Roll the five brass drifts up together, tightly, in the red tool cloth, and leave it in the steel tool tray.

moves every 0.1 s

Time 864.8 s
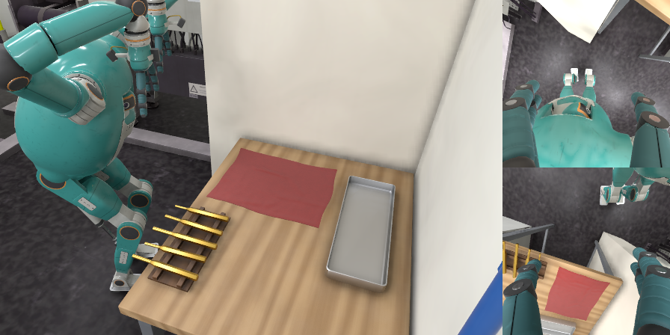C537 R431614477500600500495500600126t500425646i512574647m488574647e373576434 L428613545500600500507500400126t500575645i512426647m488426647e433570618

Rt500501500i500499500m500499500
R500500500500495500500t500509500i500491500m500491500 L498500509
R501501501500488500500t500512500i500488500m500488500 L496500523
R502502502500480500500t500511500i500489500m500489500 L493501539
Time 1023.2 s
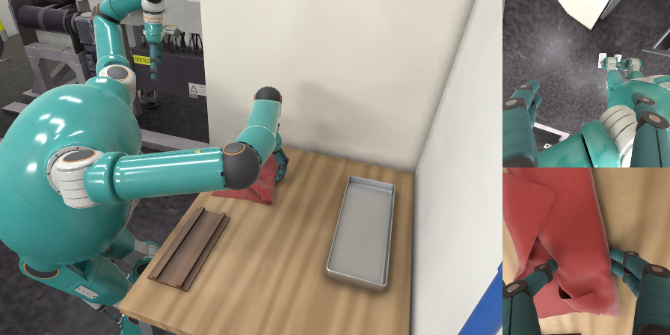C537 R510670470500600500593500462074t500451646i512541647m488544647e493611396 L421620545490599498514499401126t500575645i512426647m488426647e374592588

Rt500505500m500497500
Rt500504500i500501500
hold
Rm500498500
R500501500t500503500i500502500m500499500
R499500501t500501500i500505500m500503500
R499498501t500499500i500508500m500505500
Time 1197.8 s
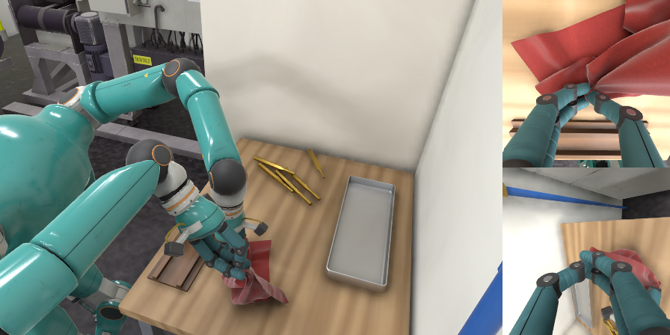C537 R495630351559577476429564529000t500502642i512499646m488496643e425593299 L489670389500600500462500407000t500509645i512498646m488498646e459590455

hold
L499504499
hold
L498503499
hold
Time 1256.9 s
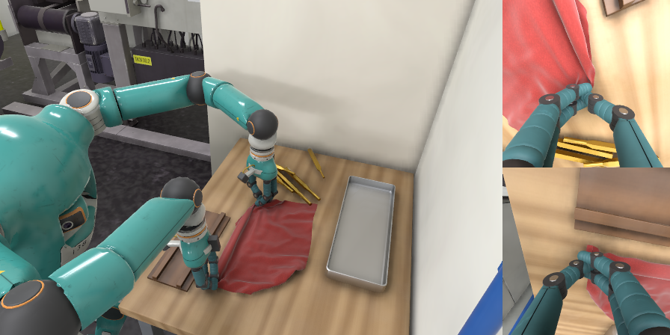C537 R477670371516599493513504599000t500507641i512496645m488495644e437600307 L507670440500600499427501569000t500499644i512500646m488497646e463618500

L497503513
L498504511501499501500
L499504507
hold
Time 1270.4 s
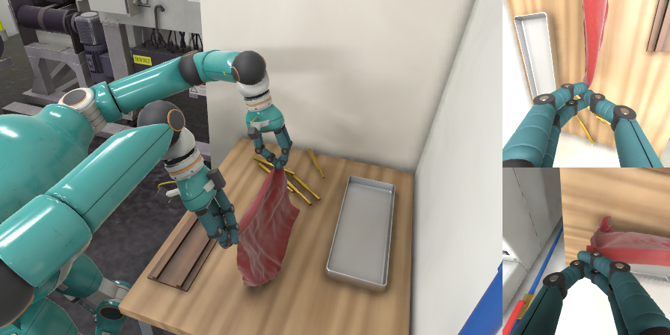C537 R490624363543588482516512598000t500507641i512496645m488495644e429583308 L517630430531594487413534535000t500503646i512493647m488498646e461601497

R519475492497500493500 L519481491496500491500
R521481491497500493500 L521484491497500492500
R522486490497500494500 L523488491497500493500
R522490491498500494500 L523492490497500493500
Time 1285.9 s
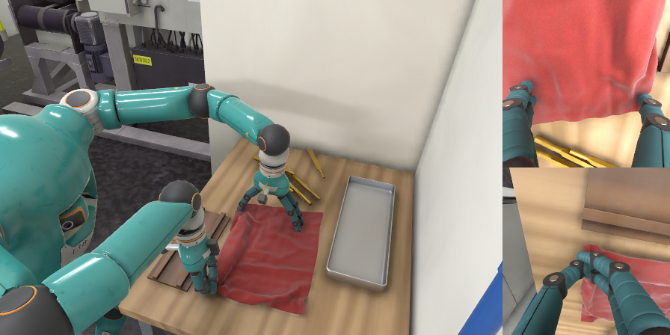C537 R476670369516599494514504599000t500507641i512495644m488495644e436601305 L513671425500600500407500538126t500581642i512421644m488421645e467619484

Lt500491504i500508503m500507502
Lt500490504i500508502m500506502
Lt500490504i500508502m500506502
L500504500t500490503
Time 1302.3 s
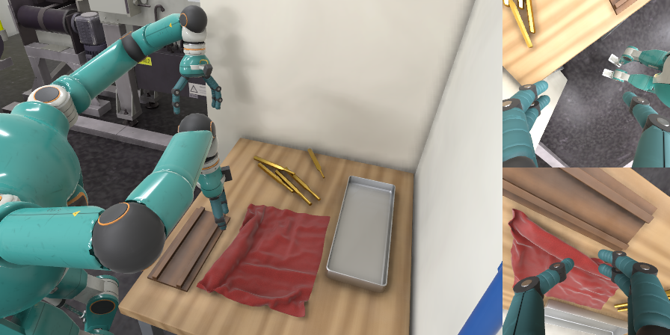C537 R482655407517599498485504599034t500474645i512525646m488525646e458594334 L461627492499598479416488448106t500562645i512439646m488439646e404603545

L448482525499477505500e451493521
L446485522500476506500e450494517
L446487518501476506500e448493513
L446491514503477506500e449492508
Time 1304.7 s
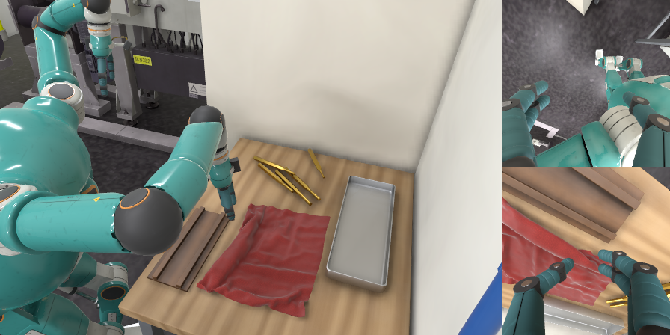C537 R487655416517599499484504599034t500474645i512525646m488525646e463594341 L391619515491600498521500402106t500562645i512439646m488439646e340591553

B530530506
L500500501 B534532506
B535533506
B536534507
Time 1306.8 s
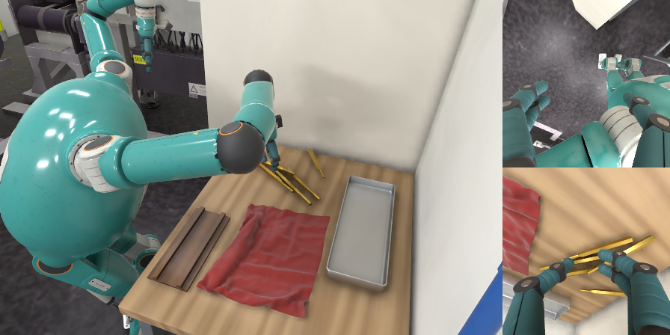C537 R513655462517599500467505594034t500474645i512525646m488525646e494594388 L413619556491600497526499403106t500562645i512439646m488439646e360591593

R502501508498474501500
R502500509498471501500
R503500509497469501500
R503501509497466501500
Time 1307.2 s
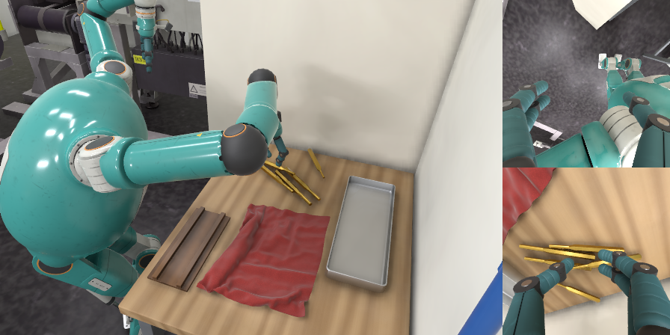C537 R514655466514599503430508571034t500474645i512525646m488525646e495596390 L413619556491600497526499403106t500562645i512439646m488439646e360591593

R503501510497465502500e503502508
R503501511497463502500
R503501512497462501500
R503502511497462501500
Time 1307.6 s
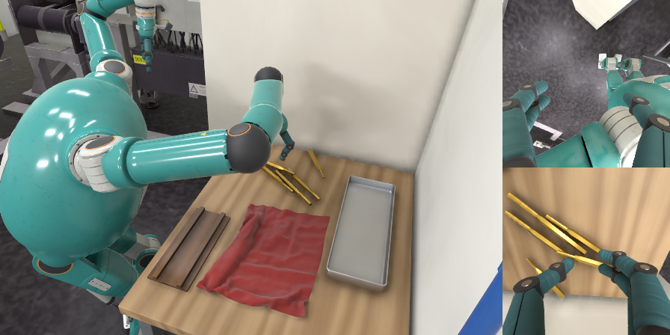C537 R516656471509599505403508523034t500474645i512525646m488525646e497598394 L413619556491600497526499403106t500562645i512439646m488439646e360591593

R504501511497462501500
R504501511497463501500
R503501511497464502500
R503501510497466501500
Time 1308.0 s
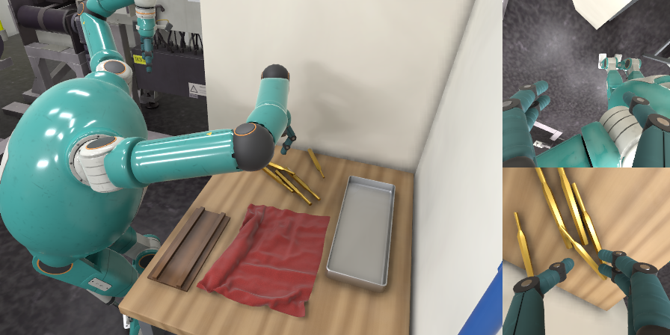C537 R517656476504600504406505467034t500474645i512525646m488525646e499601400 L413619556491600497526499403106t500562645i512439646m488439646e360591593

R503501510497468501500
R502501509497470501500e503501514
R502501509498472501500e502500513
R502500507498476501500
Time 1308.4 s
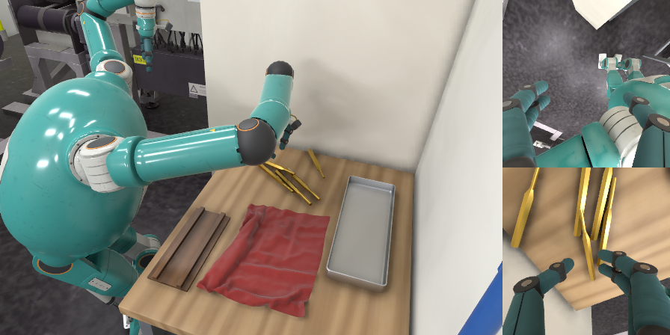C537 R518657480501600502427502432034t500474645i512525646m488525646e500603406 L413619556491600497526499403106t500562645i512439646m488439646e360591593

R502500506498481501500
R501499503499489500500
R500500501
hold
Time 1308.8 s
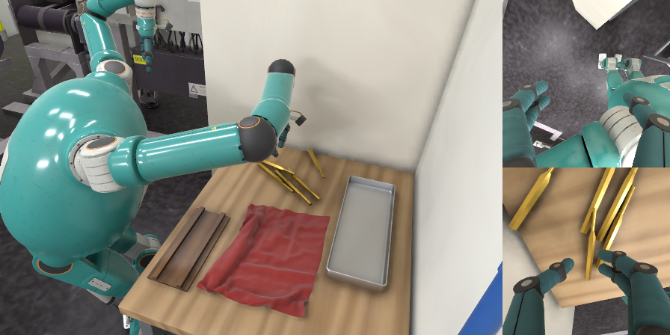C537 R519657482500600500445499416034t500474645i512525646m488525646e501603409 L413619556491600497526499403106t500562645i512439646m488439646e360591593

hold
R498499490500492500500t500491500i500509500m500509500
R496498479500483500500t500483500i500517500m500517500
R494497471501478500500t500483500i500517500m500517500
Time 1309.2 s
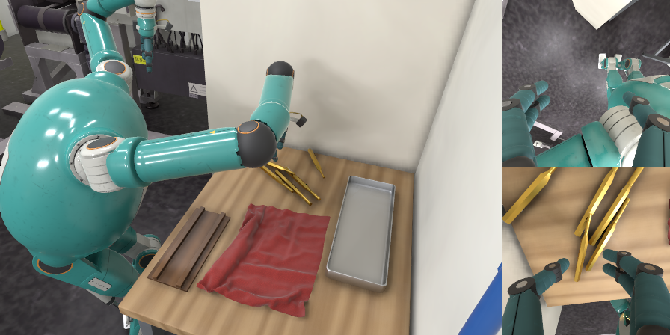C537 R517656476500600500461500408054t500463646i512535647m488535647e500603404 L413619556491600497526499403106t500562645i512439646m488439646e360591593

R493497467500474500500t500489500
R493498463500471500500
R492498460500468501500
R491499457499467501500
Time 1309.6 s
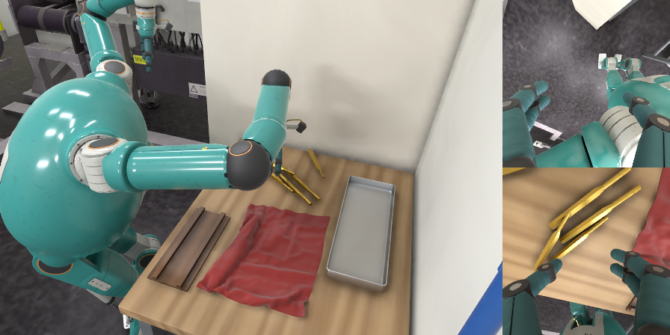C537 R514655461500600501499501400069t500456646i512542647m488543646e497604388 L413619556491600497526499403106t500562645i512439646m488439646e360591593

R491500456499465500500e483498459
R490501456500465501500
R490502456500465501500
R490503457500466500500
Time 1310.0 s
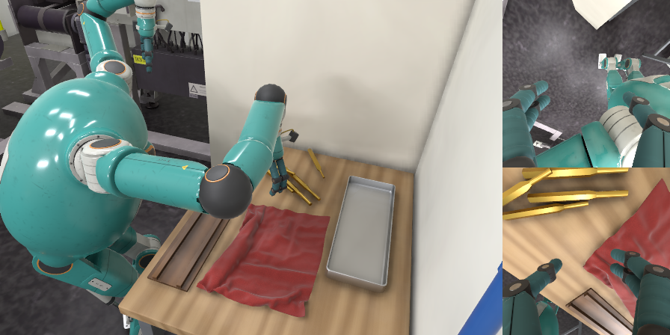C537 R510656439500600501556500417070t500456646i512543647m488543646e488604369 L413619556491600497526499403106t500562645i512439646m488439646e360591593

R490504458500467500500
R491505461499469501500
R492505464499472501500
R493504470500476500500
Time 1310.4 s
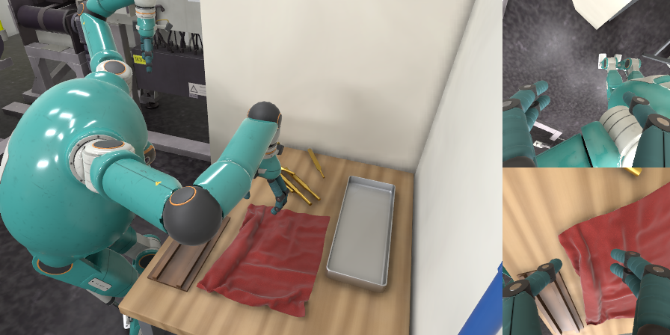C537 R506658422500600500586500450070t500456646i512543647m488543646e476604355 L413619556491600497526499403106t500562645i512439646m488439646e360591593

R494503476500481500500
R497502486499489500500
R499501495
hold
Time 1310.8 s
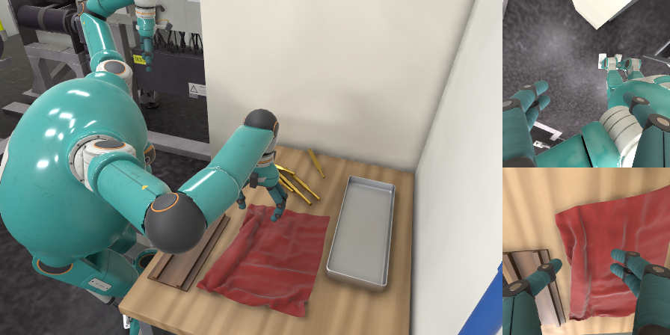C537 R504658417500600500593500462070t500456646i512543647m488543646e470604350 L413619556491600497526499403106t500562645i512439646m488439646e360591593

hold
R504509501
R507518501
R506521501
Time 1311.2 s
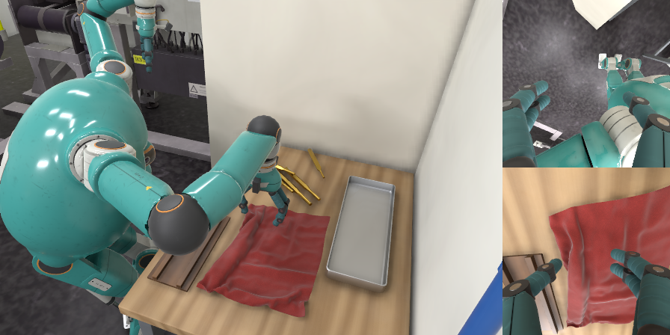C537 R506664417500600500593500462070t500456646i512543647m488543646e471605351 L413619556491600497526499403106t500562645i512439646m488439646e360591593

R504518501
R502515500
R501512500
R500510500
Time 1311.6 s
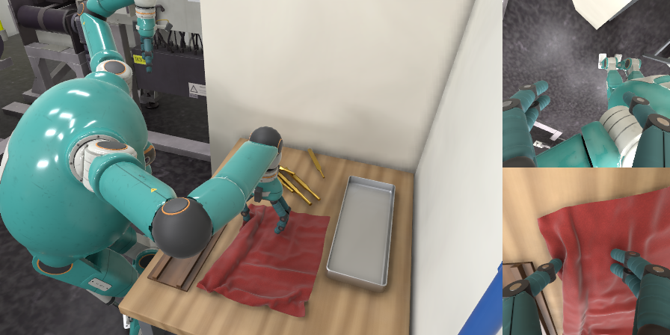C537 R507670417500600500592500462070t500456646i512543647m488543646e472607351 L413619556491600497526499403106t500562645i512439646m488439646e360591593

R500508500
R500505500
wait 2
Rt500496500i500505500m500504500
R499502500t500486500i500515500m500512500
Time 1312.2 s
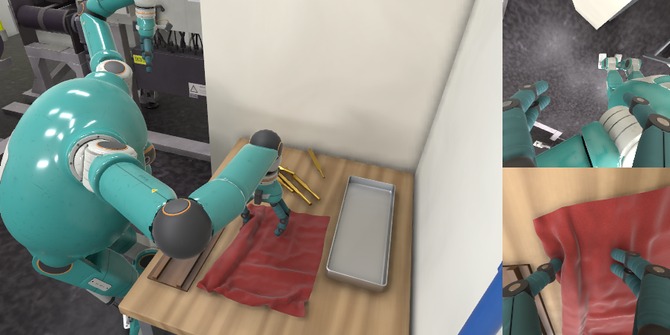C537 R507671417500600500593500462072t500455645i512544646m488544646e472608351 L413619556491600497526499403106t500562645i512439646m488439646e360591593

R498502501t500479499i500524499m500519500
R497503501t500477498i500524498m500519499
Rt500480497i500519498m500516499
R498502500i500504500m500511499
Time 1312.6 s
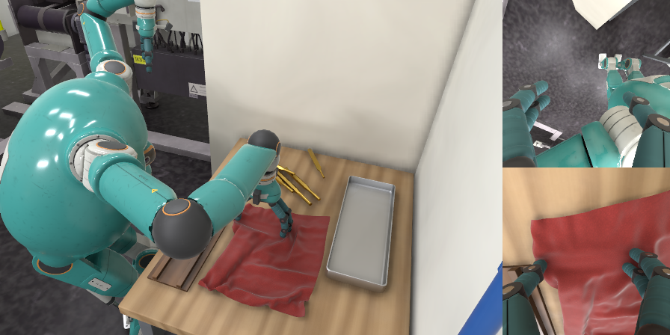C537 R506671418500600500592500462118t500431644i512570645m488563646e472608351 L413619556491600497526499403106t500562645i512439646m488439646e360591593

R498502501i500495501
R498502501t500497499i500491501
R497502501t500506502i500498501
R497502501t500515503i500497502m500495501
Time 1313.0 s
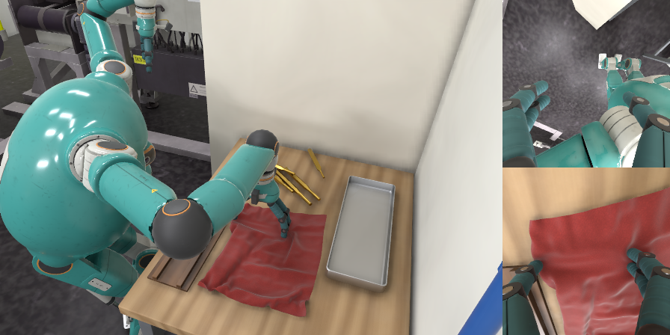C537 R505672418500600500593500462120t500430644i512566646m488568646e472608351 L413619556491600497526499403106t500562645i512439646m488439646e360591593

R498502501t500522504i500492503m500489503
R498503500t500529502i500484503m500482503
R498504500t500531501i500480503m500479503
R498504500m500484502
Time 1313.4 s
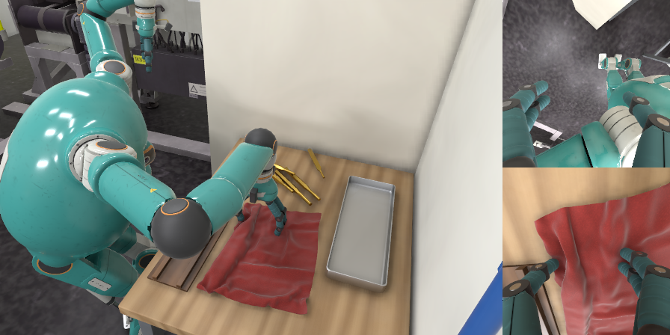C537 R504671419500600500592500462088t500451646i512556649m488555648e472607351 L412619556491600497526499403106t500562645i512439646m488439646e360591593

R498504500t500512500i500491501m500491501
R498504500t500499501i500498500m500499500
Rt500493500i500502499m500502499
R498503500t500491500m500503499
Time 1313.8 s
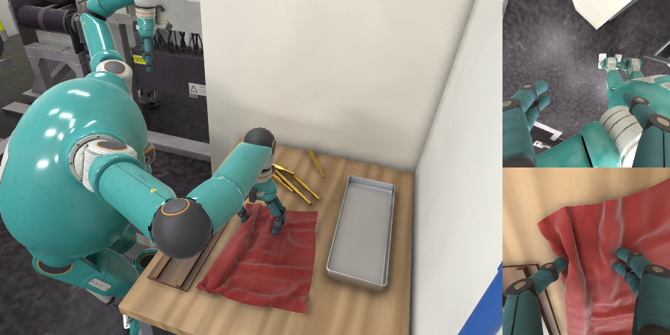C537 R504671419501600500592499462073t500461646i512551649m488550649e472607351 L413619556491600497526499403106t500562645i512439646m488439646e360591593

Ri500502498m500502498
Rt500499499i500497498m500497498
Rt500500499i500497499m500498499
hold
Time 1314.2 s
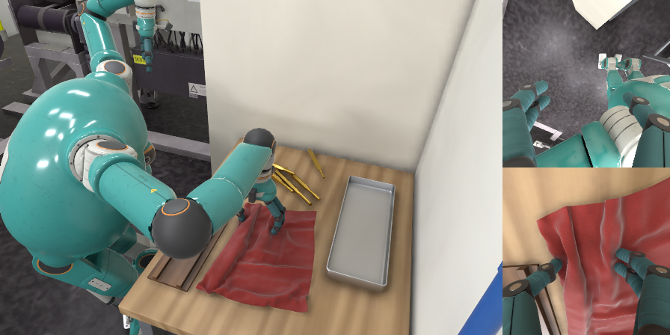C537 R504671419500600500592500462076t500457645i512550647m488549647e472607351 L413619556491600497526499403106t500562645i512439646m488439646e360591593

Rt500501500i500498500m500499500
Rt500501500i500499500
R501501499t500495501i500502500m500503500
R502501499t500486501i500509500m500510500
R503501499t500481501i500514500m500514500
R502502499t500483499m500512499
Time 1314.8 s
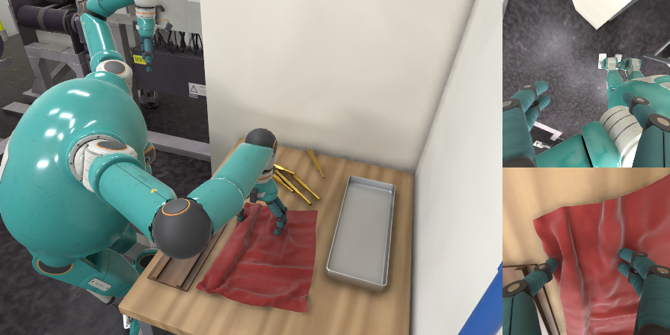C537 R504671418500600500592500462093t500447646i512557647m488557647e472607351 L413619556491600497526499403106t500562645i512439646m488439646e360591593

R502502499t500484498
R502502498t500488497
R502501498t500491498
R502501499500500500500m500501500
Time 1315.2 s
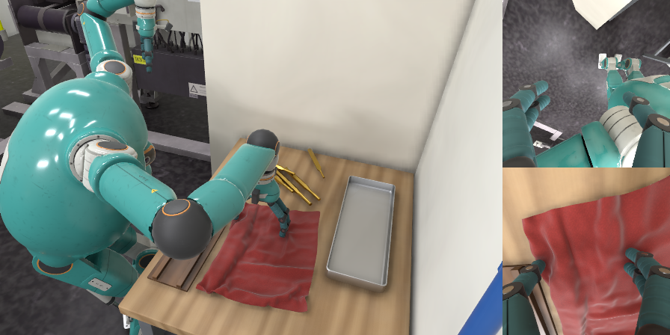C537 R505671418500600500593500462116t500431644i512563647m488563646e472608351 L413619556491600497526499403106t500562645i512439646m488439646e360591593

R503500499t500500501
R503500499t500504501
R502501499t500506501
R502501499t500505501
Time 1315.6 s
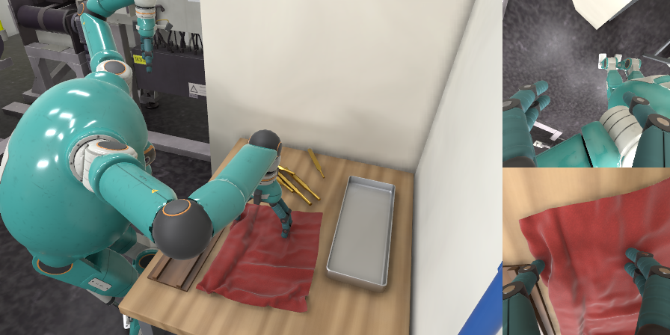C537 R506671417500600500593500462115t500432645i512564647m488564646e472608351 L413619556491600497526499403106t500562645i512439646m488439646e360591593

Rt500504501
hold
Rt500503501i500501499
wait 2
R502501499t500493501i500509500m500508500
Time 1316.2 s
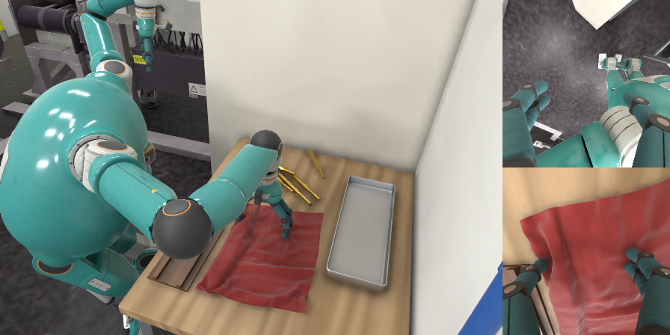C537 R507671417500600500593500462113t500434645i512564646m488564646e472608351 L413619556491600497526499403106t500562645i512439646m488439646e360591593

R503501499t500494502i500507501m500507501
R503501499t500493501i500507500m500508500
R503501499t500493499i500503500
R503502499
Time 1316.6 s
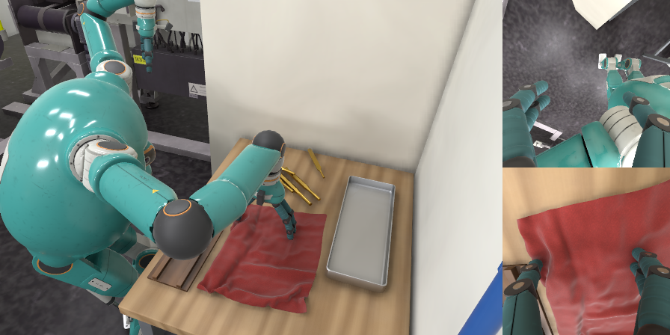C537 R508671417499600500592501462126t500427646i512572647m488573647e472608351 L413619556491600497526499403106t500562645i512439646m488439646e360591593

R503501498
R503501498t500499499
R504501498
R504500499t500502500
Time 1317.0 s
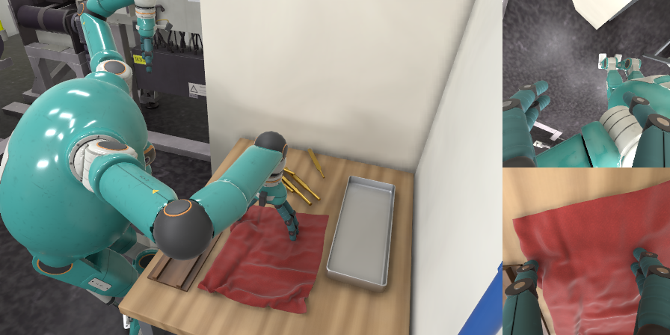C537 R510671416500600500593500462126t500421644i512574646m488574646e472608351 L413619556491600497526499403106t500562645i512439646m488439646e360591593

R503500499
Rt500503501
hold
Rt500503501
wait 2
R501501500t500502501
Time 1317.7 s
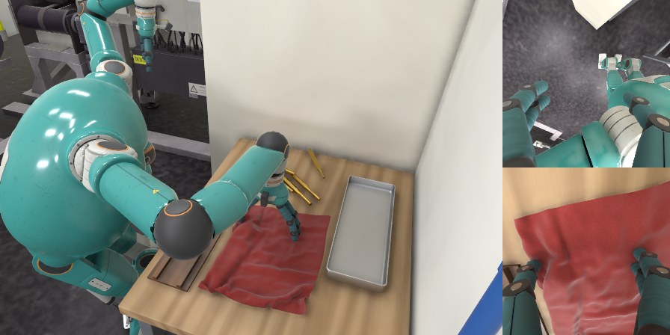C537 R510671416500600500593500462126t500425645i512574646m488574646e473608351 L413619556491600497526499403106t500562645i512439646m488439646e360591593

R501496500
R500488500
R500480500
R501477501t500499500
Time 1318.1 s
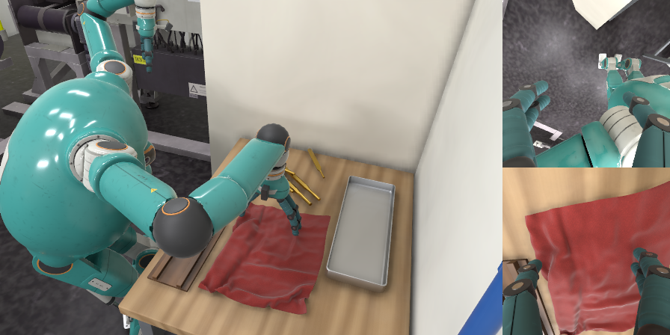C537 R511665416500600500593500462126t500426646i512574646m488574646e472607351 L413619556491600497526499403106t500562645i512439646m488439646e360591593

R501478503
R501481503
R501486503
R501494501
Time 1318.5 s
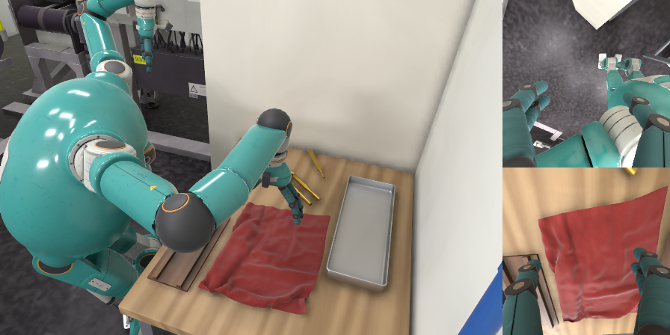C537 R511658417500600500593500462126t500425646i512574646m488574646e473605352 L413619556491600497526499403106t500562645i512439646m488439646e360591593

hold
hold
R501499509500505500500t500504499i500495500m500495500
R502498519500510500500t500512499i500487500m500487500
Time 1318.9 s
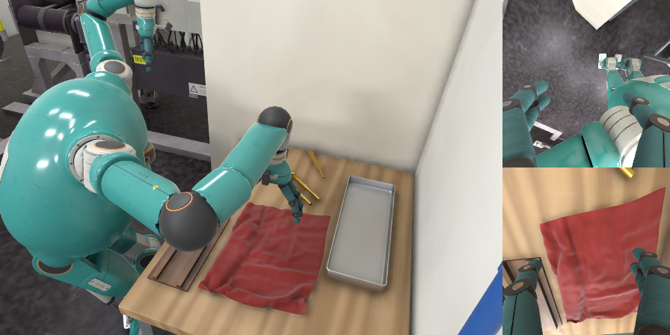C537 R511657420500600500590500457126t500427646i512571647m488571647e475606353 L413619556491600497526499403106t500562645i512439646m488439646e360591593

R503497526500512500500t500511500
R503497528500514500500t500511500i500488500m500488500e519500520
R503498529500516500500t500508500i500488500m500488500
R503498531500518500500t500506500i500488500m500488500
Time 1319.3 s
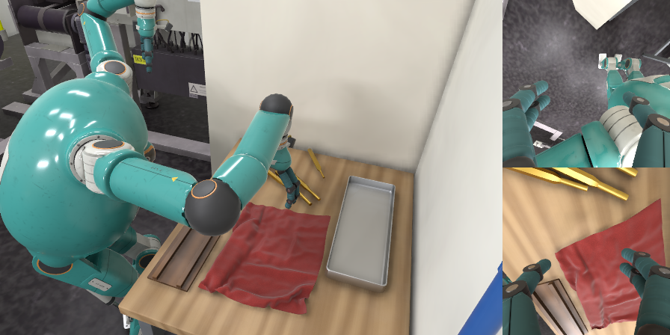C537 R513656432500600500578500438097t500441646i512555647m488555647e483606362 L413619556491600497526500403106t500562645i512439646m488439646e360592593

R503498532500519500500t500505500i500488500m500488500
R503499533500520500500t500506500i500488500m500488500
R503499533500521499500t500508500i500488500m500488500
R503499533500522499500t500509500i500488500m500488500
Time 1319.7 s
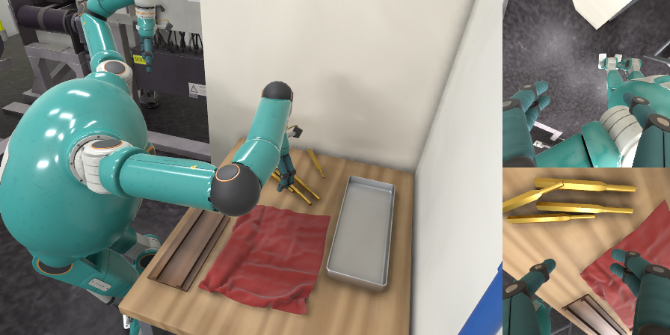C537 R514656447500600500555500416076t500448646i512541647m488541647e492607374 L413619556491600497526500403106t500562645i512439646m488439646e360592593

R502500531500522500500t500509500i500488500m500488500
R502501531501523500500t500509500i500488500m500488500e511497527
R502502530501523500500t500509500i500488500m500488500
R502502529500523499500t500509500i500488500m500488500
